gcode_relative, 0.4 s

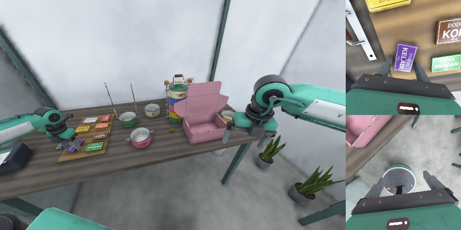R 474 -163 197, 0 0 -100, 0 -100 0, 110. L 402 647 23, -1 0 -100, 10 -99 0, 62. Base. Camera 138 22 536, 78 19 -60, 23 -97 0

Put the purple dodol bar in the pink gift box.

T2 G91 G1 X0.1 Y-0.3 Z9.5 A0.0 B0.0 C0.0 S45.7
